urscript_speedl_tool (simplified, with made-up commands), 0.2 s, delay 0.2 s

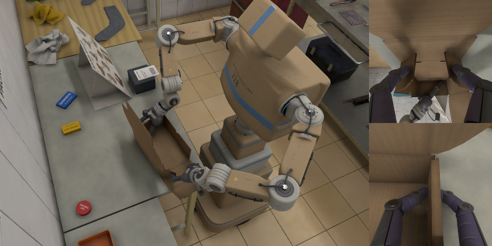R -155 1169 812, -61 72 -33, -52 -4 86, 4, tips 0 -10 145, 0 10 145. L 41 1139 604, -35 77 53, -84 0 -55, 75, tips 0 47 146, 0 -44 148. Base. Camera 1189, 4 80 60, 100 -5 0

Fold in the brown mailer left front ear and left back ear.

right: speedl(in_tool([0.000, 0.000, 0.000, 0.00, 0.00, 0.00]), a=5)
right: rq_move(254)
right: set_thumb([0.000, 0.000, 0.000])
right: set_index([0.000, 0.000, 0.000])
left: speedl(in_tool([-0.012, 0.001, 0.013, 0.00, 0.04, 0.00]), a=5)
left: rq_move(168)
left: set_thumb([0.000, -0.032, -0.004])
left: set_index([0.000, 0.009, -0.002])
set_base([0.000, 0.000, 0.00])
